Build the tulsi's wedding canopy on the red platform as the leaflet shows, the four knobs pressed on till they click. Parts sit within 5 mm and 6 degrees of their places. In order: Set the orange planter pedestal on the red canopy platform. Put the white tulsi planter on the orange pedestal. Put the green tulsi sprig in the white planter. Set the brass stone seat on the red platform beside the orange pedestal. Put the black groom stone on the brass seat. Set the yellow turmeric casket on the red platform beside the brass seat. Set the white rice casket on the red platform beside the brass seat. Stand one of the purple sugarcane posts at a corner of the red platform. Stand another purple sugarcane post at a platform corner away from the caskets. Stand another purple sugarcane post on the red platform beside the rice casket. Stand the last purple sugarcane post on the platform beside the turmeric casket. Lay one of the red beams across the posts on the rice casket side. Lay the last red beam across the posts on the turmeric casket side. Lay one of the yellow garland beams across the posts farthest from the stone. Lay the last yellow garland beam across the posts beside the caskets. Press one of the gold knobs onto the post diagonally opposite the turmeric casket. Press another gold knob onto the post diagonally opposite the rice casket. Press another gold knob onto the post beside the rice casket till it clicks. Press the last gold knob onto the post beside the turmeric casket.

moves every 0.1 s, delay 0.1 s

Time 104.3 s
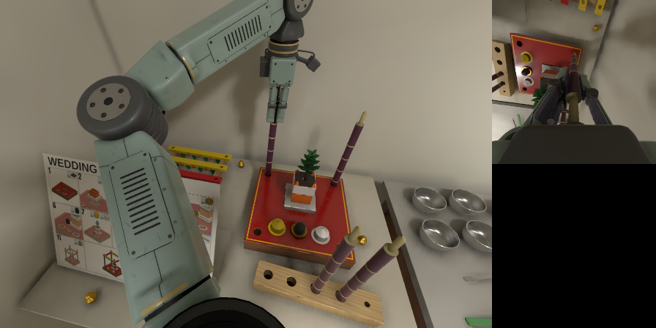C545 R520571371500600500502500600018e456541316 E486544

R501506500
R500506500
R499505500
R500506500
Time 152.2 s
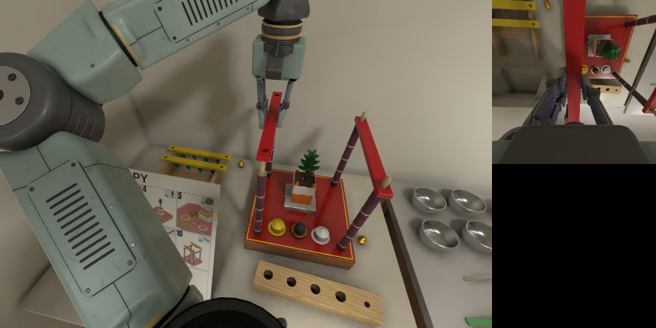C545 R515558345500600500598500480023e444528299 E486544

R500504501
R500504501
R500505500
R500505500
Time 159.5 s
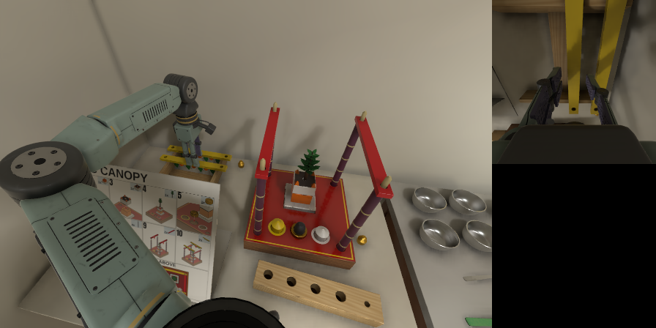C545 R457623385501600500524500597043e428558299 E486544

R492513502
R494511501
R497506501
hold
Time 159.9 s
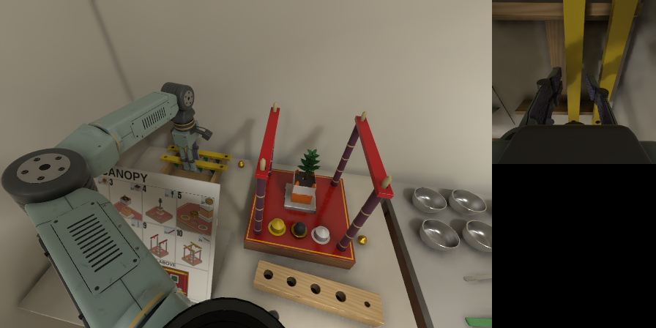C545 R454629386501600500524500597043e428561299 E486544

hold
R500500500501500500472
hold
hold
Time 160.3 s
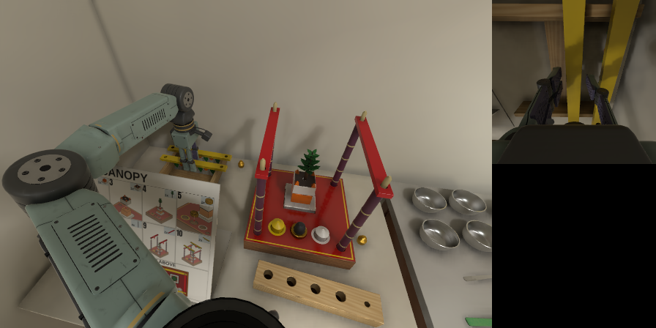C545 R453629386501600500524500597043e428561299 E486544

hold
hold
hold
hold
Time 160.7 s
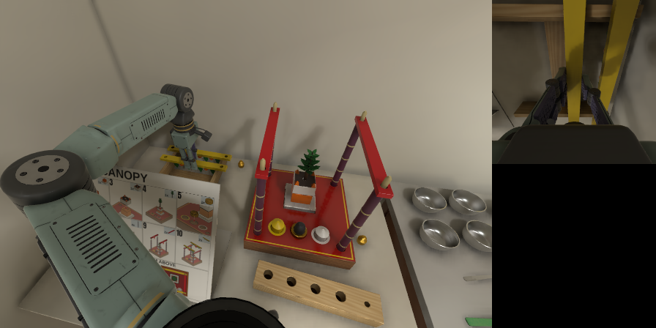C545 R453629386501600501524499597024e427561299 E486544

hold
hold
hold
R500493500499500500500
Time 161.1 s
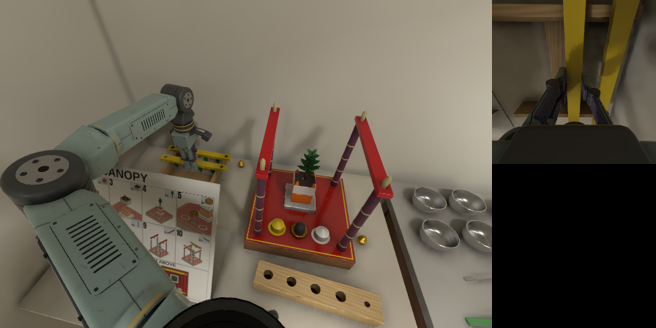C545 R453629386501600501524499597023e427561299 E486544

R500487500
R501483500499500501500
R500482500
R500478500
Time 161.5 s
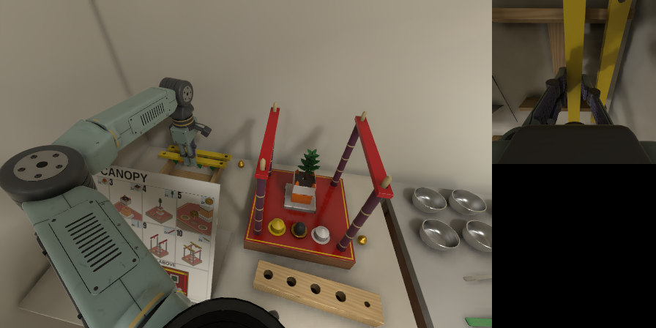C545 R454624386500600499524501597023e428559299 E486544

R500474500
R502464500
R505457501
R511448502
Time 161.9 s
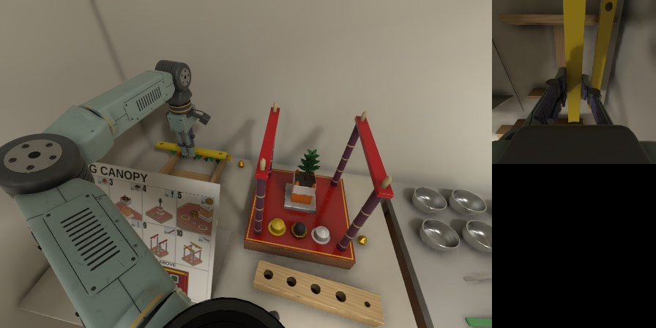C545 R454611386500600499524501597023e429554299 E486544

R518443503
R528444504
R535449505
R544453508
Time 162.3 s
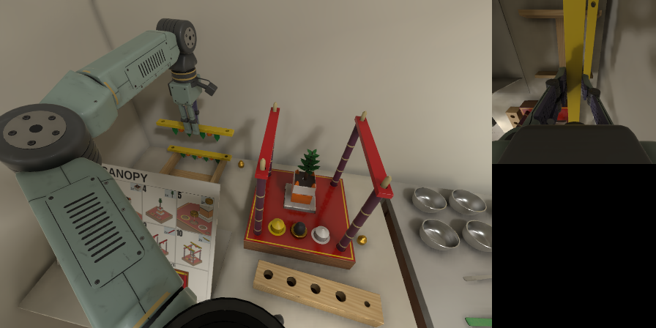C545 R463589387500600499524501597023e436544302 E486544

R548458509500499500500
R551463509
R553466508
R555468503500499500500
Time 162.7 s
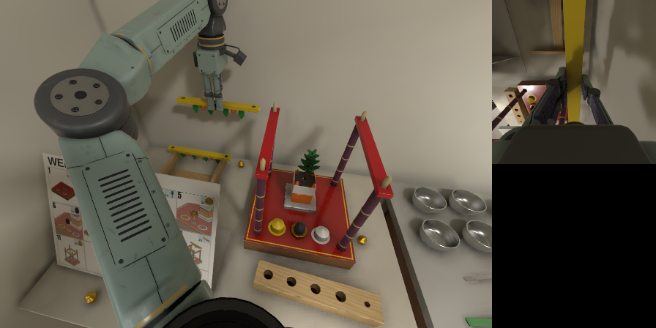C545 R483572391500600499523501597023e450536309 E486544

R557469497
R556471490501499500500
R554472484
R554473478
